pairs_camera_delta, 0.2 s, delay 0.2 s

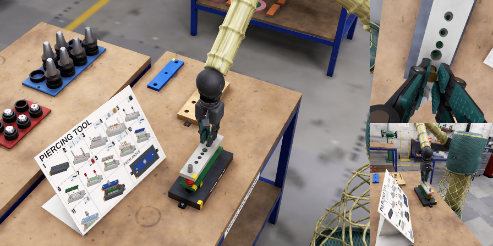R 79 45 1745, 1 73 69, -88 -32 35, 13. Base. Camera 1387, 0 -73 -68

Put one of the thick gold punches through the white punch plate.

position x=+0 y=+8 z=+8 rotation rx=+0.1 ry=-0.1 rz=+0.1 grip=-13 | base forward=+0 left=+0 turn_left=+0.0
